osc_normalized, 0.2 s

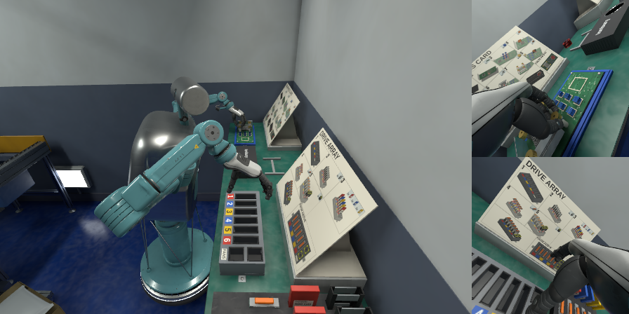R 339 -419 241, 0 0 -100, 94 -35 0, 96, tips 15 -12 123, 21 106 124, 4 106 125. L 477 486 59, 12 -8 -99, -82 55 -14, 11, tips 20 -33 124, 25 -62 126, 5 -56 124. Base. Camera 221 -966 701, 13 85 -52, 99 -17 -3

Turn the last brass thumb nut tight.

[0.000, 0.000, 0.000, 0.000, 0.000, 0.000, -1.00, 0.000, 0.000, 0.000, 0.000, 0.000, 0.000, 0.000, 0.000, 0.000, -0.002, -0.003, 0.007, 0.000, 0.000, 0.000, 1.00, 0.036, 0.085, 0.027, 0.014, -0.069, 0.019, 0.005, -0.013, 0.006, 0.000, 0.000, 0.000]
